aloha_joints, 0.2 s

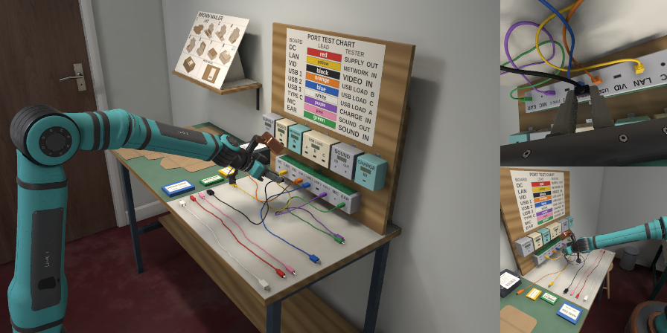R joints -3 8 108 -60 24 73, 872 -38 115, 76 -31 -58, 37 93 -1, 19. Base. Camera -30 -951 781, 58 68 -44, 76 -65 -1
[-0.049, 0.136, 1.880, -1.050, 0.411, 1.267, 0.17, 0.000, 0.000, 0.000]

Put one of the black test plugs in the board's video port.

[-0.036, 0.179, 1.832, -0.798, 0.256, 0.911, 0.00, 0.000, 0.000, 0.000]
